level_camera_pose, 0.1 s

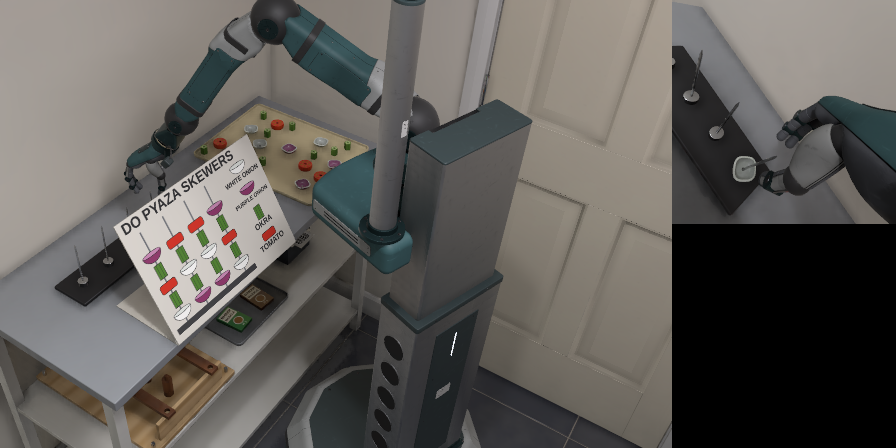R -393 1209 1476, 7 100 -2, -96 8 27, 46, tips 15 16 124, 21 78 126, 4 77 125. Base. Camera 1345, 3 66 75, 100 -5 0
R402802619507600498404508527046t500500500i500500500m500500500 B500500500

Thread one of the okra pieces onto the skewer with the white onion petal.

R403796621501600500404501528047
